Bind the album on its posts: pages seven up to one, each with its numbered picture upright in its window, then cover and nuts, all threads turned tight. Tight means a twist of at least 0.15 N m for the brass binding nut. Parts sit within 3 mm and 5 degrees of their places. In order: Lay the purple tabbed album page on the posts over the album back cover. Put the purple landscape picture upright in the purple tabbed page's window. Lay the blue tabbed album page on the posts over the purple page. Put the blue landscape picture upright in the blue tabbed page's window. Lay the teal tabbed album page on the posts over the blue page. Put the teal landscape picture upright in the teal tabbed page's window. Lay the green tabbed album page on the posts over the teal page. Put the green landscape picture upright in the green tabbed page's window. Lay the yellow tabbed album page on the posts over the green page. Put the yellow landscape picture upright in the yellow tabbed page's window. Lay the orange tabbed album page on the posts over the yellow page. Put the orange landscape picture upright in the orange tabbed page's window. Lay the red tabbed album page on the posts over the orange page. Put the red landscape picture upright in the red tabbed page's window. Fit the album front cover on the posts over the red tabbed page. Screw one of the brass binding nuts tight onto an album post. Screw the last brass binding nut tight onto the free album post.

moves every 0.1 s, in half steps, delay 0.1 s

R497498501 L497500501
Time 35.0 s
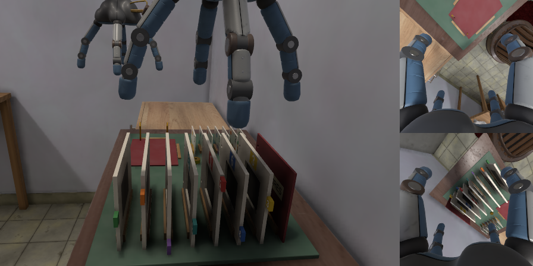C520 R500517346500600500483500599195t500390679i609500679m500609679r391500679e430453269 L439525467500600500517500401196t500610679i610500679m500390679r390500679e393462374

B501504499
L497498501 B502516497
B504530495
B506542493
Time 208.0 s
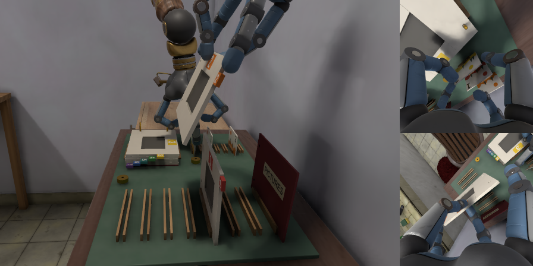C520 R501507368458591494590542511000t500491678i616500677m500510678r384500677e457430299 L494567442517599502487500599096t500559679i534500632m500444676r465500632e430442513

Lt500494500m500502501
Lm500502501
Lm500502501
Lm500502501
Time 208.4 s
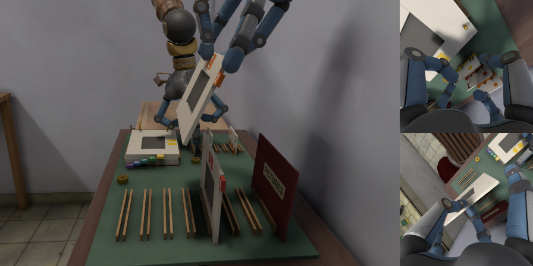C520 R501507368458591494590542511000t500491678i616500677m500510678r384500677e457430299 L494567442517599502487500599087t500553679i534500632m500447678r465500632e430442513

Lm500502501
Lm500502501
Lt500499500
Lt500498500m501502501
hold
Rm500471479 Lt500498500
Lm500502501
hold
L498492500
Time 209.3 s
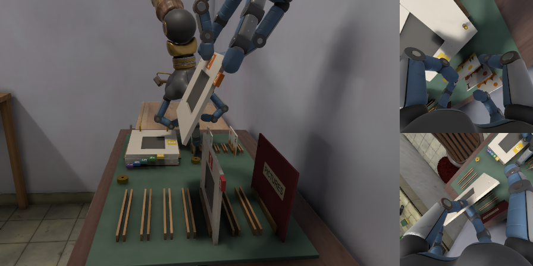C520 R501507368458591494590542511000t500491678i616500677m500510678r384500677e457430299 L494567443517599502487500599086t500552679i534500632m500447680r465500632e430442513

L496482502500500502500t500499499m500503500e502494496
L494466501499500508500e503480494
L488454499498500516500
L471452491497500526500
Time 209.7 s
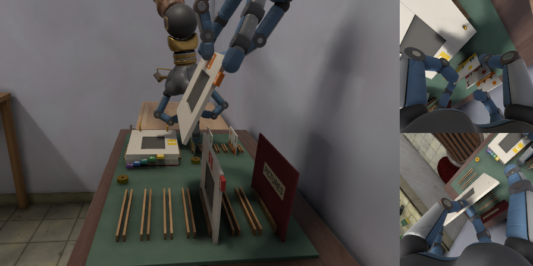C520 R501507368458591494590542511000t500491678i616500677m500510678r384500677e457430299 L493562443513599502487500599086t500552679i534500632m500447680r465500632e429438513

L453454485497500532500
L430468477497500534500e505504492
L415482471497500532500e507512491
L415494471497500528500e507516491
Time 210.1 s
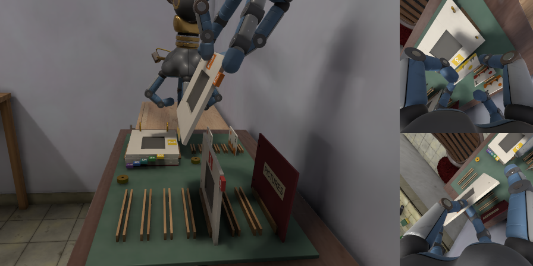C520 R501507368458591494590542511000t500491678i616500677m500510678r384500677e457430299 L481554439490600499487500599086t500552679i534500632m500447680r465500632e429437513

L426502474498500524500
L450510483498500516500
L473514491499500510500
L488512497
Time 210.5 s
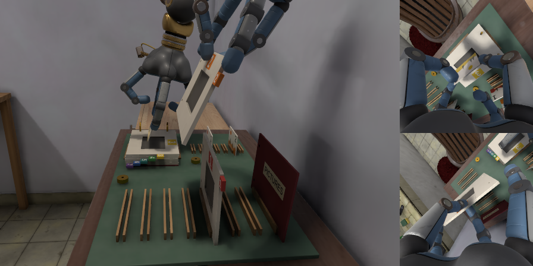C520 R501507368458591494590542511000t500491678i616500677m500510678r384500677e457430299 L467555434476597497487500599086t500552679i534500632m500447681r465500632e430440512

L496506500
hold
hold
hold
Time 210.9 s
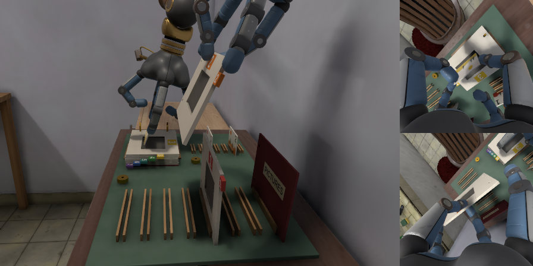C520 R501507368458591494590542511000t500491678i616500677m500510678r384500677e457430299 L467556433475597497487500599086t500552679i534500632m500447681r465500632e430441512

L498504502496500504500
L498510504491500505500
L497514506489498507500
L497514506491498505500
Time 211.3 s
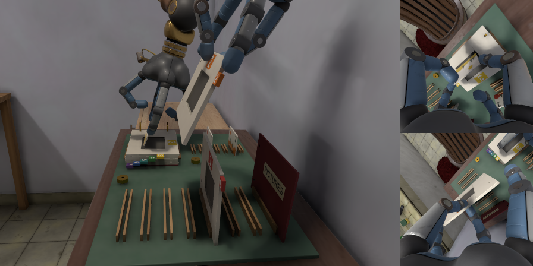C520 R501507368458591494590542511000t500491678i616500677m500510678r384500677e457430299 L467558434471595492486505599086t500552679i534500632m500447681r465500632e429445514

L497510506
L496504502
L498502500502500496500e505496492
L500504498507500491500e511486487
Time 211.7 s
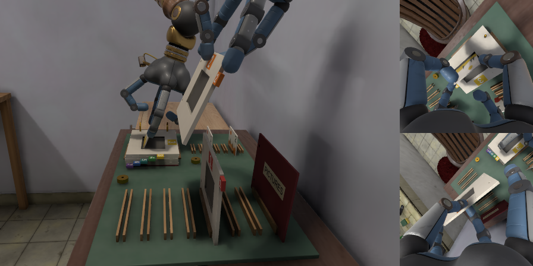C520 R501507368458591494590542511000t500491678i616500677m500510678r384500677e457430298 L467560435471595490486506599086t500552679i534500632m500447681r465500632e428446515

L504508496509500487500
L508512497507500487500
L508514499506500484500
L506518499504500482500
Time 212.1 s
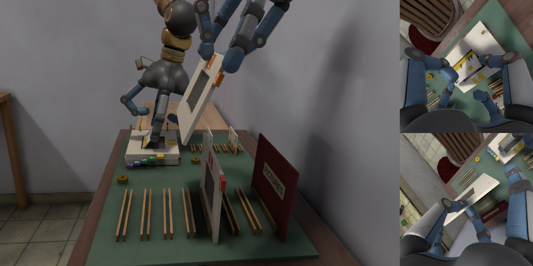C520 R501507368458591494590542511000t500491678i616500677m500510678r384500677e457430299 L469563434481598496486501599086t500552678i534500632m500447681r465500632e430444513

L504518500502500480500
L500518500502500482500e502498496
L498512500501500486500e502496496
L498506500501500490500e502498496
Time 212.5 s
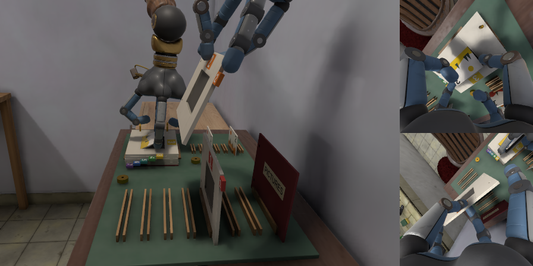C520 R501507368458591494590542511000t500491678i616500677m500510678r384500677e457430299 L470567434493600498486501599086t500552678i534500632m500447681r465500632e430442513

L498504500
Lt500500501
R498498500
hold
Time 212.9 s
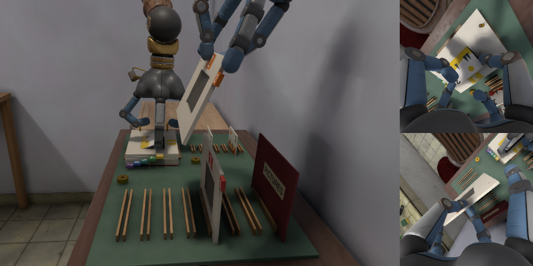C520 R501507368458591494590542511000t500491678i616500677m500510678r384500677e457430299 L470567434495600498486501599086t500553679i534500632m501448680r465500632e430442513

Lt500507500m500496500
Lt500506500
Lm500495500
Lt500506500m500494501
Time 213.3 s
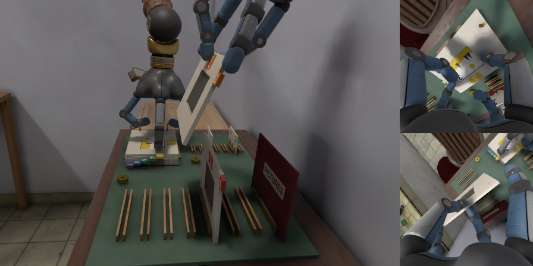C520 R501507368458591494590542511000t500491678i616500677m500510678r384500677e457430299 L470568434495600498486501599093t500558679i534500632m501446680r465500632e430442513

Lm500494501
Lt500505499m500494501
Lt500502500
Lt500499500m500494501
